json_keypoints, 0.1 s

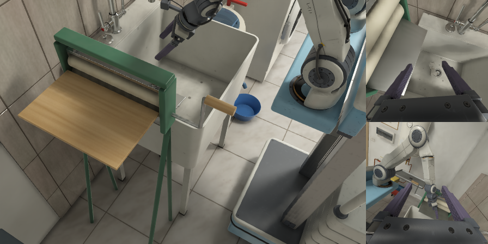R 596 -65 792, -16 98 -7, 93 17 32, 80. L 765 194 481, 57 9 -82, 37 -92 15, 80. Camera 326 887 1185, 26 -53 -81, -87 -49 3
{"right": {"points": [615.4, -182.9, 800.1, 549.8, -73.4, 775.7, 642.9, -56.1, 807.8]}, "left": {"points": [697.3, 182.8, 578.9, 783.5, 147.9, 488.1, 747.0, 239.6, 473.0]}}

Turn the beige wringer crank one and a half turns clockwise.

{"right": {"points": [615.4, -182.8, 800.2, 549.8, -73.3, 775.7, 642.9, -56.0, 807.8]}, "left": {"points": [679.0, 205.6, 611.6, 764.8, 163.9, 523.4, 730.8, 255.7, 503.4]}}
